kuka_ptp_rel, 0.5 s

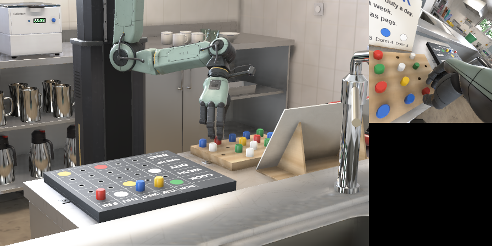R joints -31 -11 113 -37 -95 76, 432 74 37, 0 0 -100, 64 -77 0, 30, tips 19 32 149, 31 81 150, 8 81 150, -13 48 79. Torso joints 784. Camera 1855 -1032 511, -80 55 -24, 57 82 1

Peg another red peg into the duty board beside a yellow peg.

PTP_REL {A1 -0.01, A2 -0.18, A3 -2.13, A4 0.09, A5 1.85, A6 1.40}
GRIP(17.1)
SET_thumb({thumb_x 0.1, thumb_y 7.8, thumb_z -1.0})
SET_index({index_x -1.0, index_y -5.5, index_z 0.0})
SET_middle({middle_x 0.0, middle_y -6.9, middle_z -0.9})
